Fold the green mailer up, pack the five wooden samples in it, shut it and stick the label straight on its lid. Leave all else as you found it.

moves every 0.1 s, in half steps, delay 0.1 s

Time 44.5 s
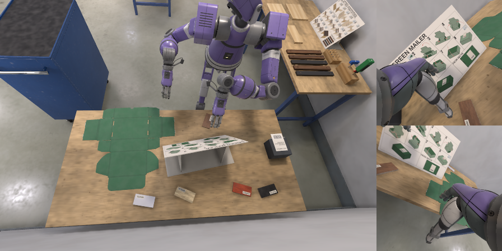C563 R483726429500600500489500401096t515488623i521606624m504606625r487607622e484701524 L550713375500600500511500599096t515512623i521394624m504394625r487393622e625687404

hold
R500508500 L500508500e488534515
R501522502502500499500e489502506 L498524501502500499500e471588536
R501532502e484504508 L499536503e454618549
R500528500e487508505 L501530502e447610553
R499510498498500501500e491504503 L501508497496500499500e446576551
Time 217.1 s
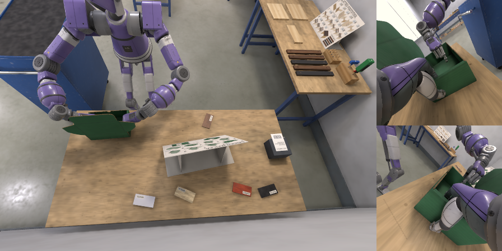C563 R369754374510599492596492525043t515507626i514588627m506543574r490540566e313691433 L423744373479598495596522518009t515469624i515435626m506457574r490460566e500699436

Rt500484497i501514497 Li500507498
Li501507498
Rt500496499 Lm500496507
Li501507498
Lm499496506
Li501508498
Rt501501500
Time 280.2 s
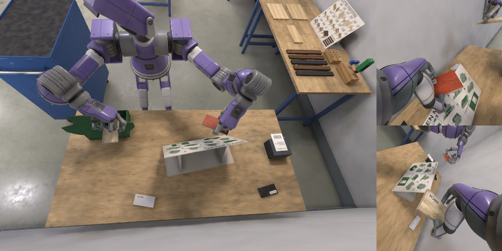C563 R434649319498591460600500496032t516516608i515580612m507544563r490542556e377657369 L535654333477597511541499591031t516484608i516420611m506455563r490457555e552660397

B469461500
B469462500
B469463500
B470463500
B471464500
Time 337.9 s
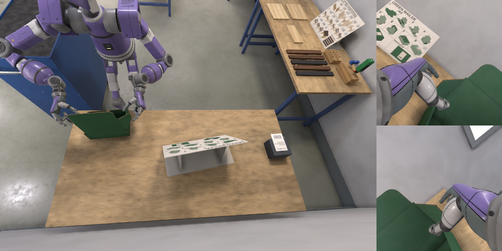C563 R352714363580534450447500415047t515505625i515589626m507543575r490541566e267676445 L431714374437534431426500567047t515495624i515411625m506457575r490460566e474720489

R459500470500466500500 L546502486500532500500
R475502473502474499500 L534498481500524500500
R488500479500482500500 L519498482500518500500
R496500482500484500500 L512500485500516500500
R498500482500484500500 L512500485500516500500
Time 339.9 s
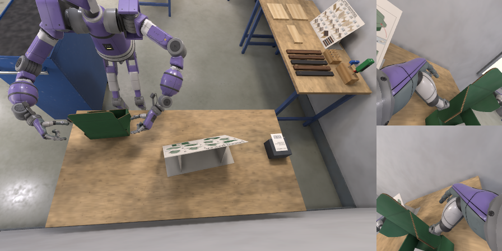C563 R352714344593534513514500401047t515505625i515589626m507543575r490541566e285696434 L437714356407534486486500599047t515495624i515411625m506457575r490460566e494663449

R500500500500500500500
R500500500
hold
R505500507t500505500i500496500 L493500505t500496500i500507500
R515502518 L481502511
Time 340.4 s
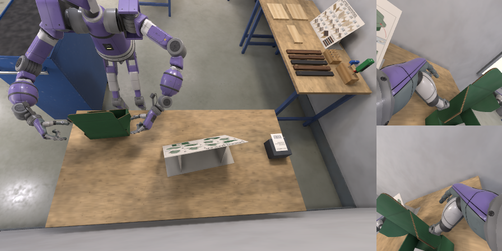C563 R352714344593534513514500401047t515505625i515589626m507543575r490541566e285696434 L437714356407534486486500599047t515495624i515411625m506457575r490460566e494663449

R523502528i500496500 L473502518t500496500i500506500
R525500534t500504500i500496500 L468500524t500496500i500506500
R526500535i500496500 L466500525i500505500
R530500530t500503500i500496500 L463500520t500496500i500505500
R535500519t501503500i500496500 L461500510t500497500i500505500
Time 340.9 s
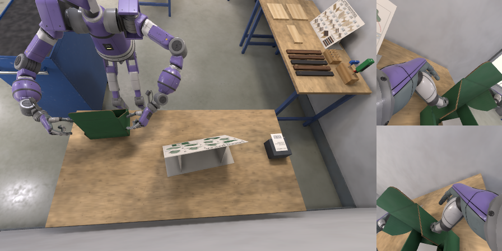C563 R357714351593534513514500401036t514512624i515583626m507543575r490541566e282697438 L430714361407535486485500599035t515489624i515422625m506457575r490460566e496665452

R538500510t501503500i500495500 L461500499t501496500
R537500503t501503500i500495500 L463502492t501496500i500504500
R533500499t500504500i500495500 L468500488t501495500i500504500
R526500495t500504500i500494500 L476500487t500495500i500504500
R519500493t500504500i500494500 L483500489t500495500i500504500
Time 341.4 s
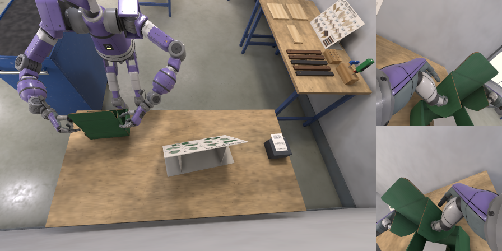C563 R366714354593534513514500401029t515516624i515575626m507543575r490541566e283697437 L420714362407535487486500599028t515485624i515428625m506457575r490460566e494669451

R514500493t500504500i499494500 L490500489t500495500i500504500
R511502496t501499500i500494500 L492500490t500495500i500504500
R509502497t500498500i500494500 L494502494t500495500i500504500
R508500497i500493500 L492502496t500501500i500504500
R508500499i500493500 L492500496t500502500i500504500
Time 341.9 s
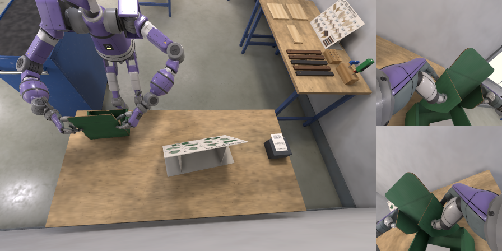C563 R370714352593534513514500401022t515518624i515566626m507543575r490541566e285698435 L417714359407534487486500599019t515479625i515433625m506457575r490460566e492670448

R509500501t501508499i501493498m500500499 L492500496i500504500
R511500500t502510499i501494498m500500498r500500499 L492500496i500504500
R511500500t502512499i501494498m500500497r500500498 L492500496i500505500
R508498499t501510499i501493498r500500497 L492498496i500505500
R506498498t501509499i501491498m500500498 L492500496i501505500
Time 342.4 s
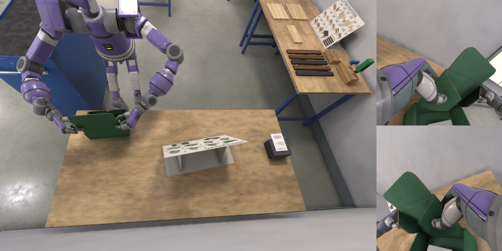C563 R372714352593534513514500401015t515522624i516560625m507544573r490541565e286698434 L415714358407534487486500599019t514482624i515439625m506457575r490460566e491671447

R508500497t501509498i502490497m500500498r500500498 L494500496t501491499i501506498m500500499
R507500495t501510498i502490497 L495500493t502489499m500500498r500500499
R507500495t501511498i502489497 L495498493t502489498i501505498m500500498r500500498
Rt501511498 Lt501491499m500500499
Rt500511497i501489496m499500500r500501499 L499500498t501492499i501506499m500500499
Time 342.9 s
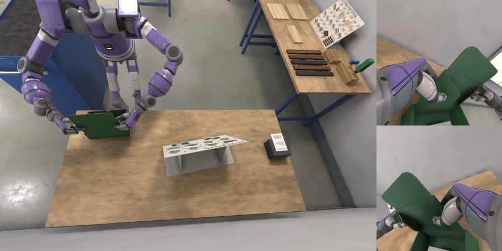C563 R373714351593534513514500401004t516529623i517554624m507543569r490541562e287698433 L414714357407535487486500599011t515477624i516445624m506457572r490460565e491671446

Rt501512497i502488496 Lt500492498i501506498m500500499r500500499
Rt500512497i502488496m500500499 Lt500490498i501508498m500500499
Rt501514496i502487495r500500499 Lt500489498i501509497m500500499r500499498
Rt501517494i502486494 Lt501490498i502509497
R500500500t502519494i503484494m500500499r500500499 Lt501489497i502511496m500500499
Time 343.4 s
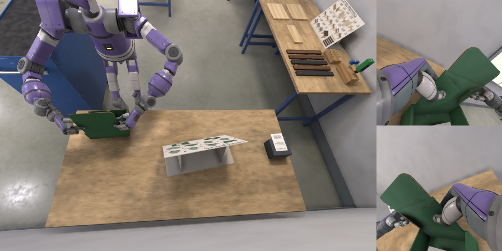C563 R374714351593534513514500401000t516532623i517549624m506543568r490542561e287698433 L414714357407534486486500599003t515470623i517449624m506457570r490459563e490671446

Rt502520493i502483493m500501498r500500498 Lt501489497i502511496r500500499
Rt501522492i500481490m500500497r500501497 Lt501487497i502511496m500499498r500500499
Rt501520493i502483492m500500497 Lt501486496i502513495r500500499
Rt502511497i502491496m500500499r500500499 Lt500492498i500507497
R498500501t501501500i501499500m500500502r500499502 L499498503t499500499i498501499m500501501r500500501
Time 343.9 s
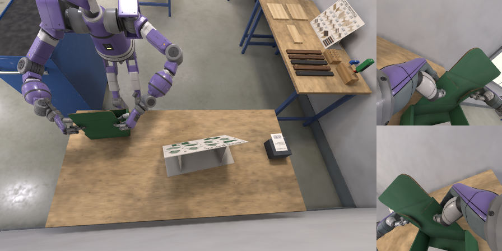C563 R374714351593534513514500401000t515533624i517549624m506544565r490542558e287698433 L414714357407535486486500599000t516469624i520452624m506456568r490459561e490671446

R495500504t501499500i500501500 L502500506t500501500i499499500r500500501
R488500507t500499500i499502500 L510500509t500502500i499498500
R482500509t500499499i500502499 L515500512t500501500i499498500
R478500510t500499499i500500499 L518500515t501501500i500499499
R477500508t500494499i499510499m500500502r500500502 L521502516t500506500i499489499m500500502r500500501
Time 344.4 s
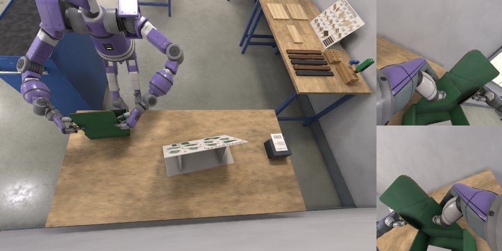C563 R371714352593534513514500401006t515528624i517555626m506544567r490541560e286698435 L416714359407534486486500599007t515474624i517446625m506457569r490459561e492671448

R477500506t500488500i498518499r500499504 L520500514t500513500i499478499r500501503
R479502506t500482500i498525498m500500502r500499505 L519500510t500520499i499471498m500500502r500501503
R481500500t500484500i499518500m500500502 L517500507t500515499i499482500m500500502r500501503
R485500499t500492501i500507501m500500505r500500502 L516500503t500506500i499495501m500500503
R489500498t500499500i500500501r500500501 L513500502t500499501
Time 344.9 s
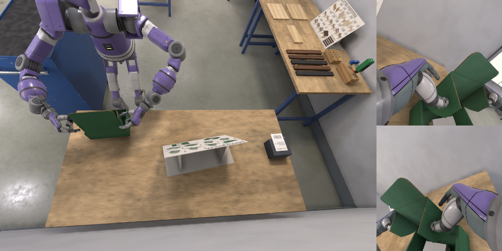C563 R366714354593534513514500401037t515510624i515580624m506544570r490540565e283698438 L421714362407534486486500599040t515492624i516418624m506457572r490460565e495669451

R485500499e494494502 L512502504i500503501
R476500498t500501500e491492505 L518500508499500496500
R463498497t500501500 L523500515497496492500t500498500
R449498495498500501500t500503500 L527504527495492485500t500497500
R449488495498500505500t500504500 L527504535491488480500t500496500
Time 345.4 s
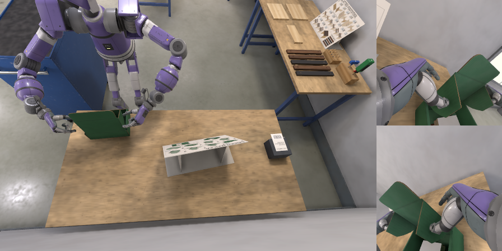C563 R359714353593534513514500401038t515509624i515580625m506544574r490540566e281696439 L426714364408537485484502599038t515491625i515420625m506457574r490460566e497667454

R464472496498502511500t500504500 L527504539489488474500t500496500
R487452498494502519500 L530506542488486472500
R511434502492502526500 L531506544487486471500
R531418504491502533500 L533506545487484469500
R539412507490504536500 L535504545487484469500
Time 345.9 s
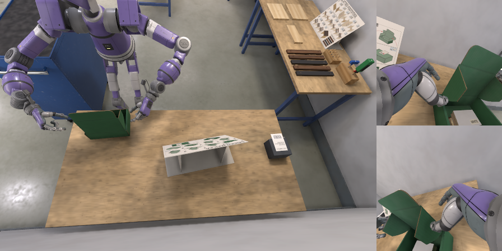C563 R353705353588547510512498401033t515514624i515580625m506544574r490540566e275687439 L434717374422555470475516595033t515486625i515420625m506457574r490460566e502679474

R539414507490504536500 L535504543487484471500
R540412505489504534500 L530502540488488472500
R540414505490504536500 L524498536493496475500
R541426507490504536500e534452452 L517492530503508478500
R543438506490504536500 L514488527510516480500
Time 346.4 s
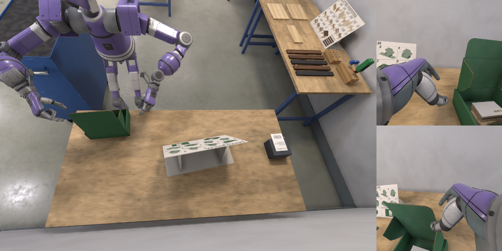C563 R363682354568573502511492401033t515514624i515580625m506544574r490540566e277672430 L443718385444569455471534590033t515486625i515421625m506457574r490460566e504680490

R538464505490504531500 L512484521513520483500
R538480505490504531500 L511482517514524484500
R536492506490504531500 L511480517516524486500
R536496506490502531500 L512480517516524486500
R539498507490502531500 L509480518515526484500
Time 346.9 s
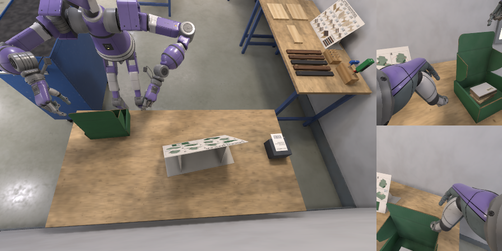C563 R372674355542590492510486401033t515514624i515580625m506544574r490540566e288662418 L447714391450582474494527596033t515486625i515421625m506457574r490460566e507665490

R543498506491504533500 L505480519515528484500
R543498506489504534500 L505480519518528485500
R541498507489504534500 L506480517518528485500
R532500506492504526500e552470479 L505484515514524486500
R523500504494502519500 L502486512509516490500
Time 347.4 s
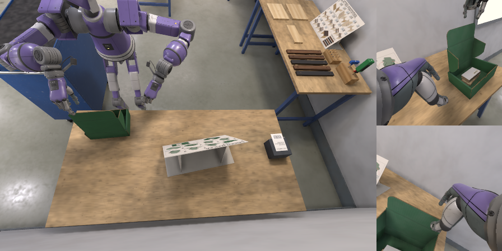C563 R382673356513598482512480403033t515514624i515580625m506544574r490540566e303656409 L450709397459591498521511597033t515486625i515421625m506457574r490460566e507663488

R511500502498500511500 L500492506505508496500
hold
hold
hold
R500506500t500504500i500495500
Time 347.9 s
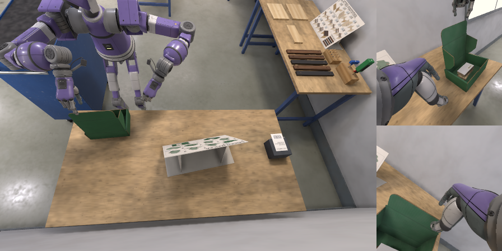C563 R385673357503598480513480403033t515514624i515580625m506544574r490540566e309652407 L450707399463593505529506596033t515486625i515421625m506457574r490460566e507663487

R500514500
R497524499t500504500i500495500
R497528499t500504500i500495500
R499530498i500495500
R501526496t500504500i500496500
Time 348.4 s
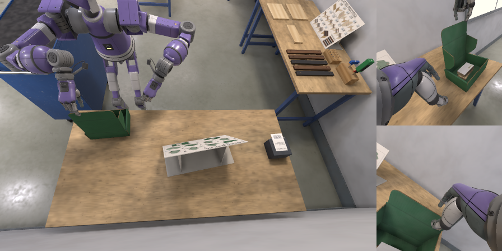C563 R384678357503598480513480403024t515519624i515573625m506544574r490540566e308655407 L450707399463593505529506596033t515486625i515421625m506457574r490460566e507663487

R501528496t500504500i500495500
R500524494
R501518496t500504500i500495500
R499512498t499504500i500495500
R500506500i500495500
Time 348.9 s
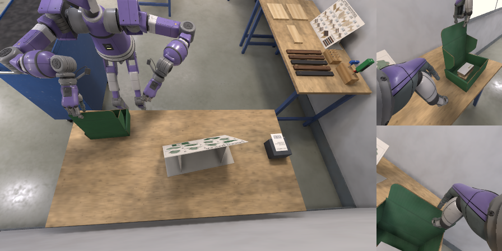C563 R385685355503598480513480403016t516524624i515566625m507544574r490540566e308659407 L450707399463593505529506596033t515486625i515421625m506457574r490460566e507663487

Rt499504500i500495500
Rt500504500i500495500
Rt500504500i500495500
Rt500504500i500495500
Rt500504500i501495500
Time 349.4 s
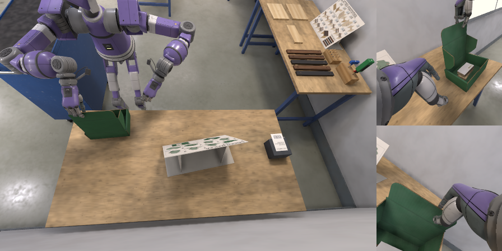C563 R385685355503598480513480403006t515530624i516558626m507544574r490540566e308659407 L450707399463593505529506596033t515486625i515421625m506457574r490460566e507663487

Rt500504500i501494500
R500500500498500501500t500504500i501494500
R498502507489500500500t500504500
R497502516480500497500t500504500
R497506522473500495500t500501500i500498500e476512509
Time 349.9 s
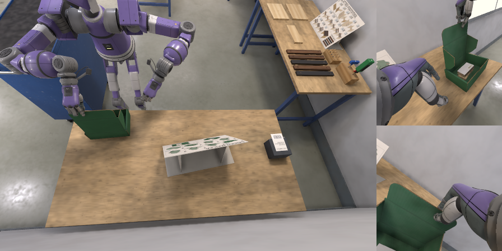C563 R384685356503597474513474404000t515535625i517551625m506544574r490540566e307660408 L450707399463593505529506596033t515486625i515421625m506457574r490460566e507663487

R496510525466500495500t501509497i501491497m500500499r500500499
R495514527464500496500t502516494i503482493m500500497r500500497
R494518532464500496500t502521492i504478490
R496524531466500495500m500500497r500500497
R496530529464500494500t502520492m500500497r500500497
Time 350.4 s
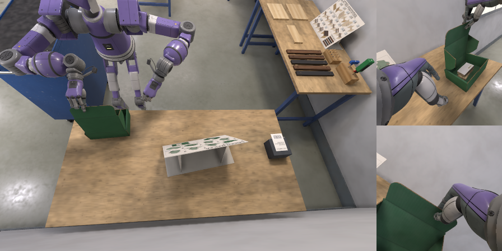C563 R383686363507583445512445417000t515537624i517549625m507544571r490540563e301665410 L450707399463593505529506596033t515486625i515421625m506457574r490460566e507663487

R496538525464500496500m500500497e493542511
R497544520466500495500m500500497r500500497e498542511
R497550516464500496500 L501502497
R498554513464500496500t503516494m500500497r500501497
R498552507467500497500
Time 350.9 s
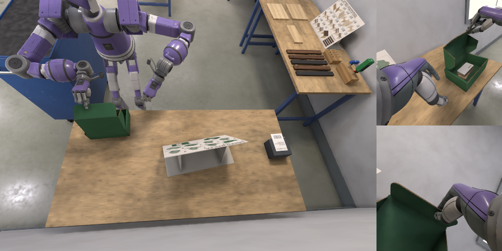C563 R383693369512559420508420441000t515539623i517551626m507544567r490540559e300676413 L450707399463593505529506596033t515486625i515421625m506457574r490460566e507663487

R499552504467500497500m500500497e512544510
R500550500464502496500t502519493m500501498r500501499e518540508
R501548497464502496500e522540509
R502548493466500495500e524538508
R503546490469500496500t502520492m500500499r500501499
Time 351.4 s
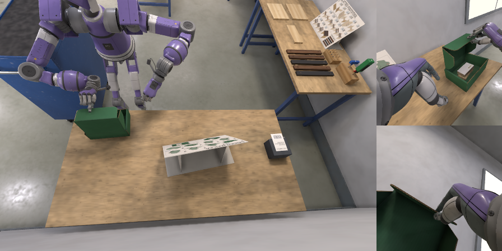C563 R382702369513528405503404472000t515537624i517551626m507545563r490542556e303688416 L450707399463593505529506596033t515486625i515421625m506457574r490460566e507663487

R502532493483500500500
hold
hold
hold
Rt501510497i502488496
Rt500499500i500501500
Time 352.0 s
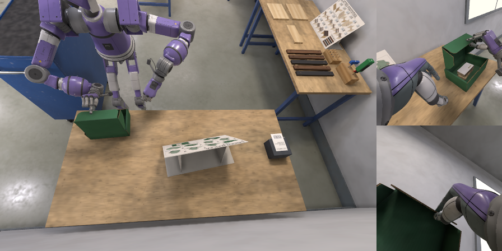C563 R383705369514515402501401485000t515537624i517552626m507545563r490543556e307692417 L450707399463593505529506596033t515486625i515421625m506457574r490460566e507663487

hold
Rt500499500i499500500
Rt500499500i500501500
Rt500498500i500502500
Rt500491499i499511498m500499504r500499504
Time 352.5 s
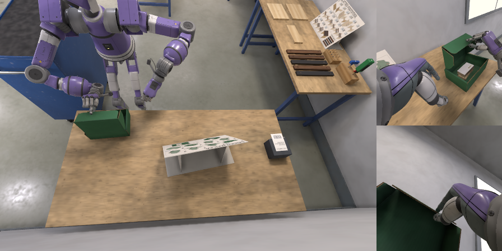C563 R383706369514517402502401483001t515534625i516556627m507545563r490543556e307693417 L450707399463593505529506596033t515486625i515421625m506457574r490460566e507663487

Rt500487500i498518497m500499506r500499505
Rt500484500i499526494m500499508r500499506
Rt500483500i499528494r500499505
Rt500483500i500525495m500500505r500499505
Rt500489500i501515498
